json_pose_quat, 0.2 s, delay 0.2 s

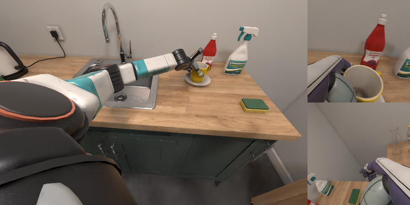R 491 -28 331, 52 74 -42, 76 -63 -18, 93, tips 15 -10 122, 21 103 119, 4 105 123, -13 105 119, -28 101 98. L 714 397 68, 60 -44 -67, -59 -81 0, 74, tips 16 -2 123, 21 -95 122, 4 -88 124, -12 -86 120, -28 -86 105. Camera 96 63 436, 47 55 -69, 77 -64 0
{"right": {"position": [0.491, -0.028, 0.331], "rotation": [0.295, -0.782, -0.316, -0.449], "gripper": 0.093, "thumb": [0.015, -0.010, 0.122], "index": [0.021, 0.103, 0.119], "middle": [0.004, 0.105, 0.123], "ring": [-0.013, 0.105, 0.119], "little": [-0.028, 0.101, 0.098]}, "left": {"position": [0.714, 0.397, 0.068], "rotation": [0.126, 0.868, -0.282, 0.389], "gripper": 0.074, "thumb": [0.016, -0.002, 0.123], "index": [0.021, -0.095, 0.122], "middle": [0.004, -0.088, 0.124], "ring": [-0.012, -0.086, 0.120], "little": [-0.028, -0.086, 0.105]}}

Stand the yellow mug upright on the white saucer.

{"left": {"position": [0.714, 0.397, 0.067], "rotation": [0.124, 0.868, -0.283, 0.389], "gripper": 0.077, "thumb": [0.017, 0.000, 0.123], "index": [0.021, -0.096, 0.122], "middle": [0.004, -0.089, 0.124], "ring": [-0.013, -0.088, 0.120], "little": [-0.028, -0.087, 0.105]}}
